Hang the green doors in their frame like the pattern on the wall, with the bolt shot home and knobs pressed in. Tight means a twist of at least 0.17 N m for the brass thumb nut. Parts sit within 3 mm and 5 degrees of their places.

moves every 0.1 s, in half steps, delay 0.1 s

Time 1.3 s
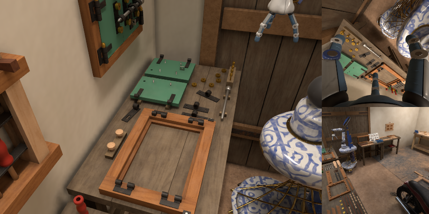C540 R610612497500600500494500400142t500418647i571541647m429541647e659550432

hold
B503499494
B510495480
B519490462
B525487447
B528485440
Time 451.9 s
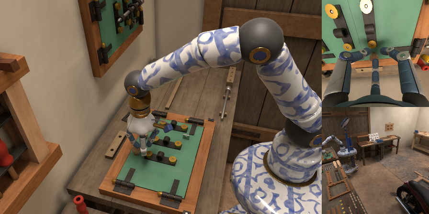C540 R485666400500600500424500435026t500479647i519511647m482511647e553563380

R511500494500424500500
R510498495500434500500
R510500495500446500500
R505506497500462500500
R503508497500478500500
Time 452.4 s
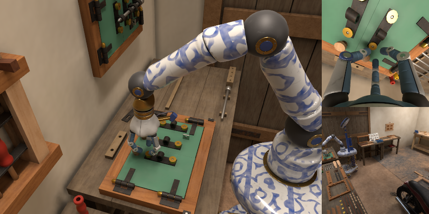C540 R488666399500600500477500403026t500479647i519511647m482511647e556561384

R501506498498490499500
hold
hold
hold
hold
hold
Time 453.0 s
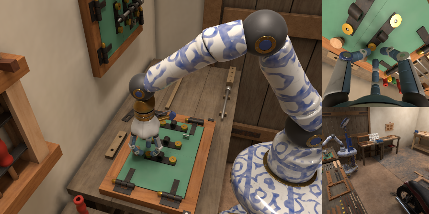C540 R488667398500600500488500401026t500479647i519511647m482511647e556561384

hold
R499510502
R499518502
R499522502
R500520500
R500518500
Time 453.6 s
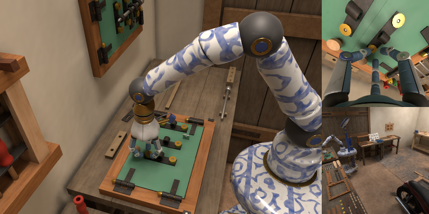C540 R488670398501600500487500401026t500479647i519511647m482511647e554562385

R500516500
R500516500t500499500
R500522500
R500524497
R501526496t500496503
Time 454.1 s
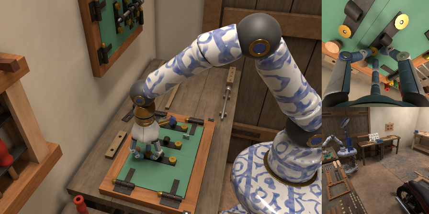C540 R488672399500600501487501401024t500482644i519511647m482511647e553563385

R500526494497500500500t500495504
R500528494t500493505
hold
Rt500491506
R501528493496502499500t500490507
